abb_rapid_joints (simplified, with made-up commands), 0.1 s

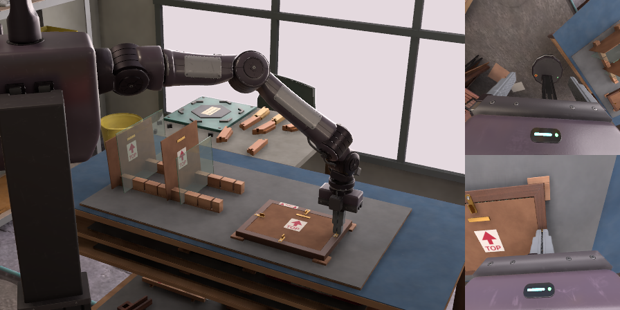R joints 27 88 -148 47 38 34 -19, -10 -770 47, 0 0 -100, -70 -71 0, 2. L joints 144 29 -117 108 -78 44 162, 428 119 443, 0 0 -100, 0 -100 0, 110. Torso joints 881. Base. Camera -1498 -44 1005, 88 -25 -41, -27 -96 0
T_ROB_R: MoveAbsJ [27.3,87.6,-148.0,46.8,37.9,34.1,-19.4], v10, fine, tool0;
T_ROB_R: g_MoveTo 1.5;
T_ROB_L: MoveAbsJ [143.6,29.0,-117.4,108.0,-78.0,43.9,162.3], v10, fine, tool0;
T_ROB_L: g_MoveTo 110.0;
Set_torso [881.3];
Set_base [0.0,0.0,0.0];

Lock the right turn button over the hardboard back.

T_ROB_R: MoveAbsJ [27.6,87.8,-148.1,46.9,37.7,34.3,-20.4], v20, fine, tool0;
T_ROB_R: g_MoveTo 0.0;
